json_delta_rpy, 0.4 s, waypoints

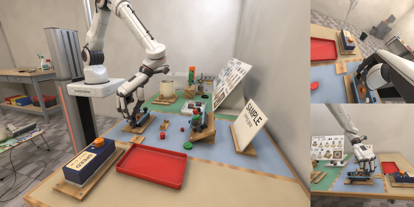R 486 -291 71, 0 0 -100, -72 -69 0, 0, tips 13 63 171, 38 84 179, 7 79 179, -14 61 79, -31 60 72. Base. Camera 775 -805 340, -31 89 -34, 95 32 -3

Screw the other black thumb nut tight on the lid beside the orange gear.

{"arm": {"position": {"x": 0.4, "y": -0.9, "z": -0.1}, "rotation": {"roll": -0.4, "pitch": -0.1, "yaw": 0.2}, "grip": 0.12, "thumb": {"thumb_x": 3.6, "thumb_y": -17.6, "thumb_z": 2.8}, "index": {"index_x": -1.9, "index_y": 9.1, "index_z": -1.1}, "middle": {"middle_x": -0.3, "middle_y": 12.9, "middle_z": -1.0}, "ring": {"ring_x": 0.0, "ring_y": -2.0, "ring_z": 6.0}, "little": {"little_x": 1.0, "little_y": -3.0, "little_z": 4.0}}, "base": {"forward": 0.0, "left": 0.1, "turn_left": 0.0}}
